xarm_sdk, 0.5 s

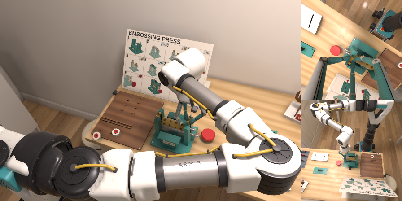R 448 -325 133, 0 0 -100, 4 100 0, 6, tips 0 -12 197, 5 6 198, -5 7 197. Base. Camera -126 -468 936, 59 30 -75, 35 -93 -9
arm.set_servo_cartesian([447.7, -325.5, 133.3, -179.9, -0.1, 177.8])
arm.set_gripper_position(30)
arm.move_thumb(0.0, -11.9, 197.4)
arm.move_index(5.0, 6.4, 197.6)
arm.move_middle(-5.3, 6.5, 197.3)
base.move(0.0, 0.0, 0.0)

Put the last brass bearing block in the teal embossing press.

arm.set_servo_cartesian([447.7, -326.3, 132.9, -179.9, -0.1, 177.8])
arm.set_gripper_position(122)
arm.move_thumb(0.0, -19.2, 198.5)
arm.move_index(17.5, 10.1, 199.5)
arm.move_middle(-16.5, 10.0, 199.3)
base.move(0.0, 0.2, 0.0)
